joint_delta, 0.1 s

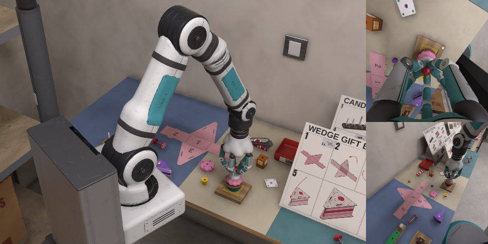R joints -1 24 126 0 30 -168, 476 10 109, 0 0 -100, -98 19 0, 19, tips 0 -18 146, 16 -5 146, 10 13 147, -11 15 147, -18 -6 146. Torso joints 738. Base. Camera -401 -798 1190, 50 62 -60, 78 -62 1

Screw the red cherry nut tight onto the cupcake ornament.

R502502500500497498485t500509495i488503493m493489493r507490494l512505493
